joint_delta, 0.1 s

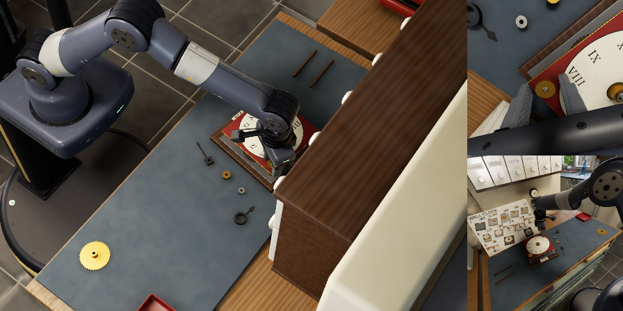R joints -13 51 57 0 73 134, 621 133 80, 0 0 -100, -85 52 0, 38. Torso joints 504. Base. Camera 991 -561 1478, -28 41 -87, 81 59 1

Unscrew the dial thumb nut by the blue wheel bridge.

R499497503498496501480 B500500500
